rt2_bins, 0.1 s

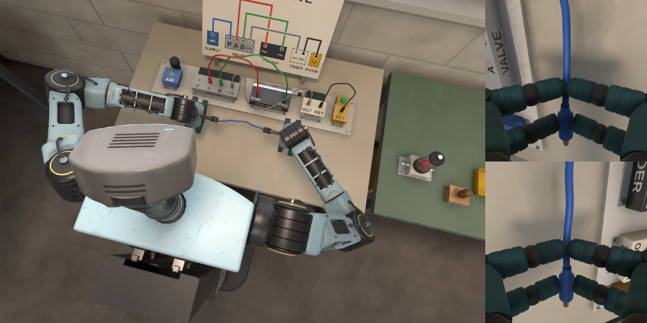R 426 -227 85, 34 0 -94, 94 -2 34, 0, tips 19 -7 109, 19 8 109, -19 12 108, -19 -12 108. L 425 104 85, 34 -1 -94, -94 2 -34, 0, tips 19 7 109, 19 -8 109, -19 -12 108, -19 12 108. Base. Camera 7 -158 1136, 27 6 -96, 24 -97 0

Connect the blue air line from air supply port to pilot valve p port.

0 128 128 128 128 128 128 254 128 128 128 128 128 128 128 128 128 128 128 128 128 128 128 128 128 128 255 128 128 128 128 128 128 128 128 128 128 128 128 127 151 128
